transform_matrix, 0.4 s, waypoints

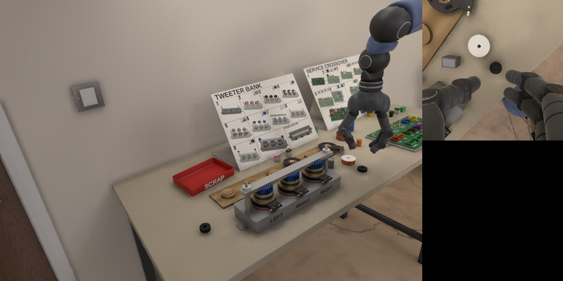R 602 -274 962, 0 0 -100, -89 -46 -1, 37, tips 0 -30 176, 15 29 178, -15 29 178. Base. Camera 296 594 1382, 71 -58 -40, -66 -74 -11
matrix: 0.464 -0.886 0.005 0.602 -0.886 -0.464 0.004 -0.274 -0.001 -0.006 -1.000 0.962; gripper: 0.037; thumb: 0.000 -0.030 0.176; index: 0.015 0.029 0.178; middle: -0.015 0.029 0.178
base: 0.000 0.000 0.000

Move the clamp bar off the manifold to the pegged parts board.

matrix: 0.286 -0.958 -0.008 0.628 -0.958 -0.286 0.003 -0.194 -0.005 0.007 -1.000 1.018; gripper: 0.038; thumb: 0.000 -0.031 0.176; middle: -0.015 0.030 0.178
